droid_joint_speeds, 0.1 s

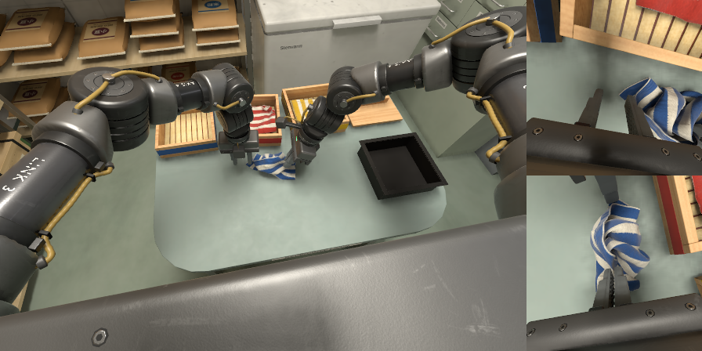R joints 84 32 -121 97 -37 1 73, 500 -160 44, 0 37 -93, 98 -16 -7, 4. L joints 78 -10 -110 55 -68 1 149, 542 -23 32, -1 -2 -100, -14 -99 2, 35. Torso joints 804. Camera 115 -12 682, 48 -9 -87, -18 -98 0

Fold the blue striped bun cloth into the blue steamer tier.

[0.00, 0.00, 0.00, 0.00, 0.00, 0.00, 0.00, 1.00, -0.06, -0.10, -0.05, -0.19, 0.04, 0.04, -0.07, 0.68, 0.000]
